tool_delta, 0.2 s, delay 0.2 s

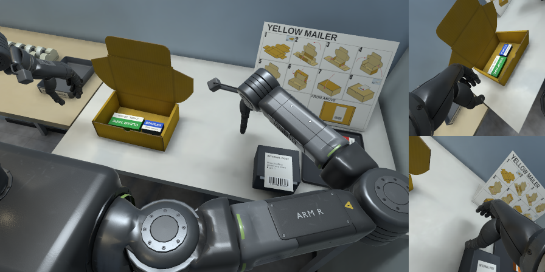R 139 576 550, -1 100 0, 26 0 97, 82, tips 15 -2 125, 21 96 126, 4 95 125, -13 96 122, -27 95 107. L -378 555 595, 0 100 0, -70 0 -71, 31, tips 14 -24 124, 21 -69 125, 4 -69 125, -12 -70 122, -28 -73 109. Base. Camera 712, 2 77 64, 100 -3 0

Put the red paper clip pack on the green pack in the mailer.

R395527501500499501500t500500500i500500500m500500500r500500500l500501500 L500500500500500500501t500500500i500501500l500500500 B500500500
